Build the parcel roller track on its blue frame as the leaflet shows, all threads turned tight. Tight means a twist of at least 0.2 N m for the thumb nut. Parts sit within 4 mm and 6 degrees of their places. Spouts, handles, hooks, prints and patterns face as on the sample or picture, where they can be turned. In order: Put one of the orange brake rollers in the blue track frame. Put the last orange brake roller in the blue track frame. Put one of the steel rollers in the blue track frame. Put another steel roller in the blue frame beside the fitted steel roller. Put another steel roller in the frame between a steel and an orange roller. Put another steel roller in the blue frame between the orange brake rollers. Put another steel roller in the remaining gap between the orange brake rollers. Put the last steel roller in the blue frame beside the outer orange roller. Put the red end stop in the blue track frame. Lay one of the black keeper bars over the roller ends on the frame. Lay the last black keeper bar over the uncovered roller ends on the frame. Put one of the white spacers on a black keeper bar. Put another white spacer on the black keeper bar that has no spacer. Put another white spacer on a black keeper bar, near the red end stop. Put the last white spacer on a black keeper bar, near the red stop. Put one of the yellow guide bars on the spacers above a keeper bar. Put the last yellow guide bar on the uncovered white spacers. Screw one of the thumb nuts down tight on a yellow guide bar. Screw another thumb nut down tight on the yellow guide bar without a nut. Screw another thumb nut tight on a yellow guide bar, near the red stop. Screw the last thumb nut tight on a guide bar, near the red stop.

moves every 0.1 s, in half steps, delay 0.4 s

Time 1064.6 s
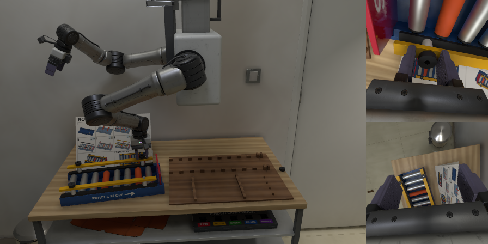C523 R352573583450587498496500600094e410576644 L445683577500600500405500469037e419597511

L500500500500390500500
L502500499500392500500
L502500499498392501500
L500500500498392501500
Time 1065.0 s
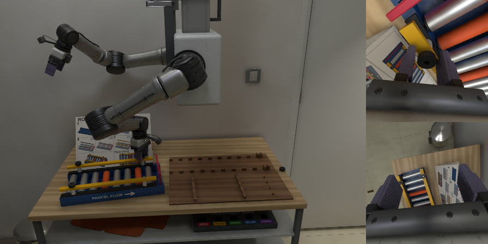C523 R352573583450587498496500600094e410576644 L445683577501600500458500409037e424608504

L498502501500390500500
L500502500501390502500
L500500500500390500500
L501500502500392500500
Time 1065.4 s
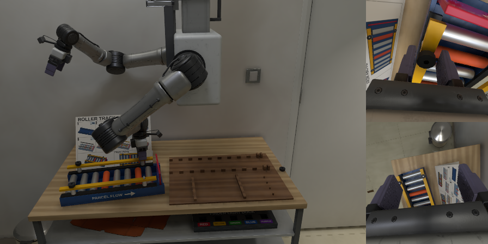C523 R352573583450587498496500600094e410576644 L445683577501600500537500407037e431618499

L500500500500392500500
L500500500500392500500
L500500500500390500500
L501502502498392501500
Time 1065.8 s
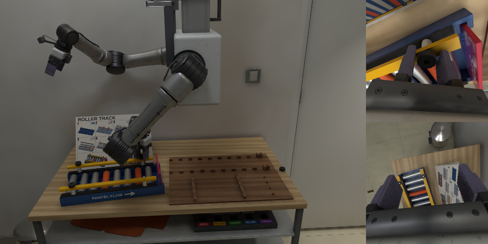C523 R352573583450587498496500600094e410576644 L445683577500600500593500465037e441629496

L502500501498392501500
L501500502500390500500
L500500500501390502500
L500500500501392502500e563530521
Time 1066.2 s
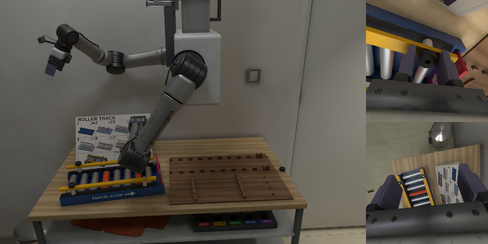C523 R352573583450587498496500600094e410576644 L445683577500600500590499544037e454639496

L500500500500392500500
L500500500500392500487
L501500502500392500500
L500500500498398501500e563514537
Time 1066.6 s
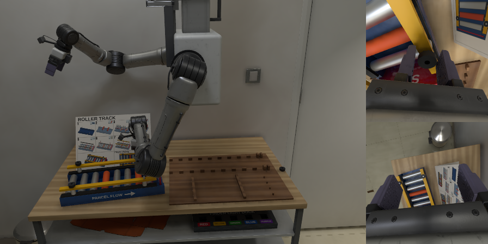C523 R352573583450587498496500600094e410576644 L445683577500600500528500596037e468647499

L500502500498436501500
hold
L499500498500498500500
hold
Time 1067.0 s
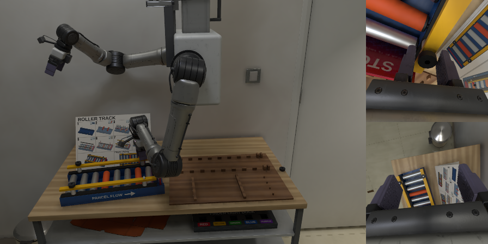C523 R352573583450587498496500600094e410576644 L445682577500600500450500586037e483652507

L499500498500502500495
hold
hold
L500500500501546502500
L500500500501590502500
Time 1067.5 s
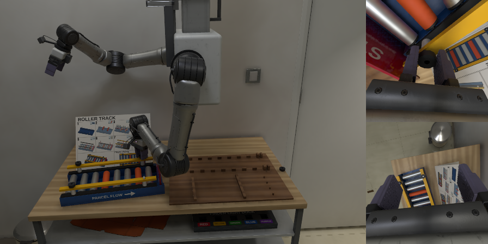C523 R352573583450587498496500600094e410576644 L445683577500600500427500569028e488653510

L500500500500608500500e427480457
L500500500500610500500
L500500500500610500500
L500500500500610500500
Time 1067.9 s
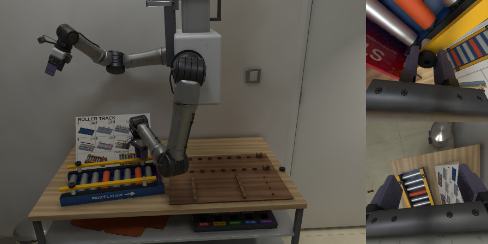C523 R352573583450587498496500600094e410576644 L445683577500600500437500578028e486653508

L500502500500610500500
L500502500500610500500e429462479
L500502500500612500500
L500502500500612500500
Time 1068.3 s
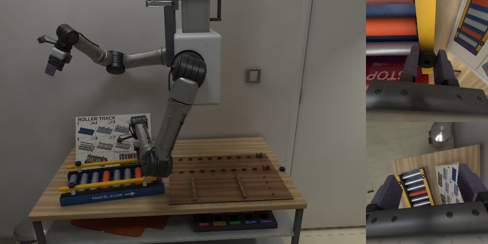C523 R352573583450587498496500600094e410576644 L445683577500600500513500599028e471648500

L500500500500610500500
L500500500500610500500
L500500500500610500500
L500500500500610500500
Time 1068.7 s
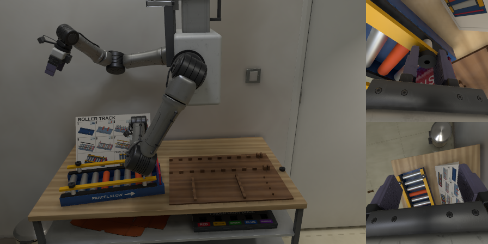C523 R352573583450587498496500600094e410576644 L445683577500600500581500558027e456640496

L500500500500610500500
L500500500500610500500
L500500500500610500500e450446515
L502500499500610500500
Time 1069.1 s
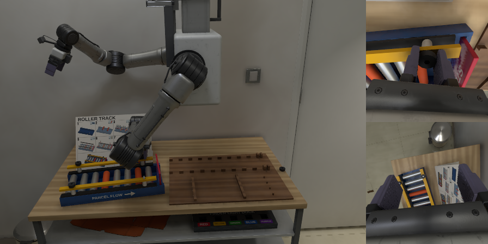C523 R352573583450587498496500600094e410576644 L445683577500600500598500480027e444631496

L502500499500610500500
L502500499500610500500
L502500499500610500500
L502502499500610500500
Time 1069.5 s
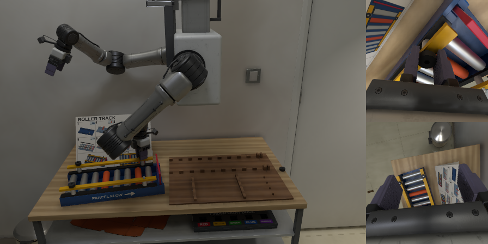C523 R352573583450587498496500600094e410576644 L445683577500600500552500415027e433621498

L502502499500610500500
L502502499500610500500
L502502499500610500500
L502502499500608500500
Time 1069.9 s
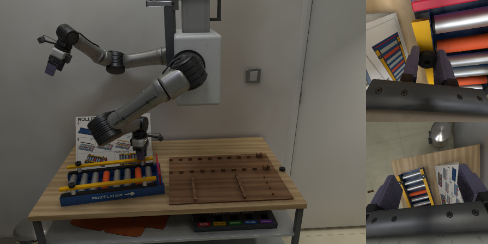C523 R352573583450587498496500600094e410576644 L445683577500600500473500404027e425610503

L502502499500610500500
L502502499500602500510
L500502500500564500500
hold
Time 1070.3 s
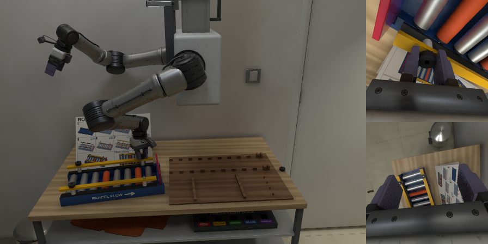C523 R352573583450587498496500600094e410576644 L445683577500600500411500454027e419599510

hold
hold
L500500500
L500498500500492500500
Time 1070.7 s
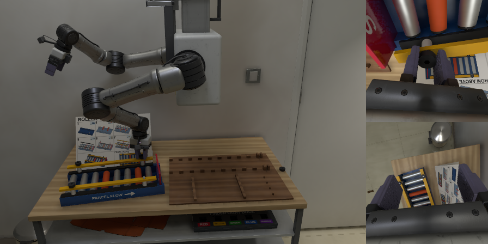C523 R352573583450587498496500600094e410576644 L445683577500600500402500520027e416590517

L500498500500454500500
L500500500500414500500
L502500499500394500500
L500500500500390500500
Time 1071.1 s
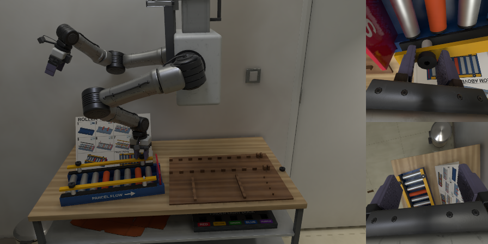C523 R352573583450587498496500600094e410576644 L445683577500600500402500522037e416590517

L500500500500392500500
L500502500500392500500
L501502502501392502500
L500500500501390502500
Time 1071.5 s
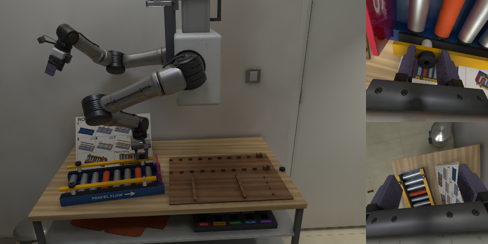C523 R352573583450587498496500600094e410576644 L445683577500600500405500469037e418597511

L500500500500390500500
L500500500500390500500
L500500500500392500500
L502500499500392500500
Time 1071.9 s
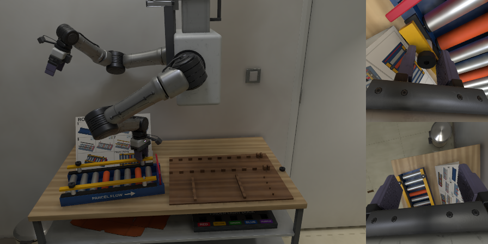C523 R352573583450587498496500600094e410576644 L445683577500600500458500409037e424608504

L500502500500390500500
L501502502500390500500
L500500500500392500500
L500500500500392500500
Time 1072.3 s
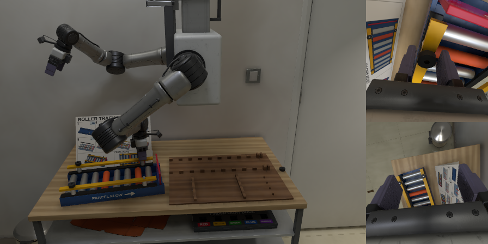C523 R352573583450587498496500600094e410576644 L445683577500600500538500407037e431618499

L500500500500392500500
L500500500500390500500
L500500500500390500500
L500502500498392501500
